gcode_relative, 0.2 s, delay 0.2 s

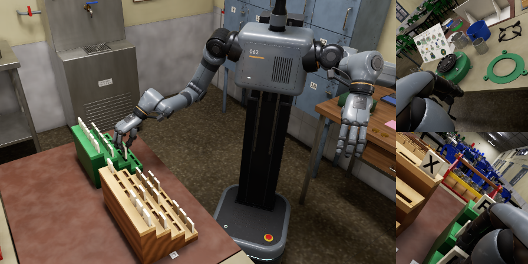R 477 -487 135, 20 -12 -97, 78 -59 23, 2, tips 16 37 123, 24 56 124, 6 55 124, -13 42 57. L 518 277 380, 0 0 -100, -100 0 0, 96, tips 17 13 122, 29 -106 123, 6 -107 125, -18 -107 121. Camera 1431 131 954, -79 -26 -56, -32 95 1

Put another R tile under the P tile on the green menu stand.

T1 G91 G1 X-0.1 Y-0.3 Z-1.6 A0.0 B0.0 C0.0 S0.0
